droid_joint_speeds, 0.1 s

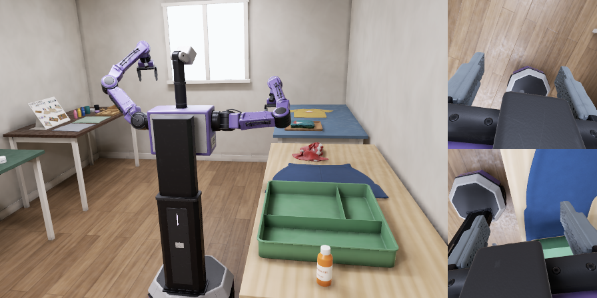R joints 77 100 129 111 -18 -148 74, 354 -489 341, 0 0 -100, 0 -100 0, 94. L joints 163 49 58 83 -11 -136 90, 459 332 582, 33 7 -94, 21 -98 0, 94. Torso joints 775. Base. Camera -1825 -570 831, 94 17 -30, 17 -98 -4

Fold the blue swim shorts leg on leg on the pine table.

[0.00, 0.00, 0.00, 0.00, 0.00, 0.00, 0.00, 0.00, 0.00, 0.00, 0.00, 0.00, 0.00, 0.00, 0.00, 0.00, 0.000, 0.092, 0.000, -0.01]
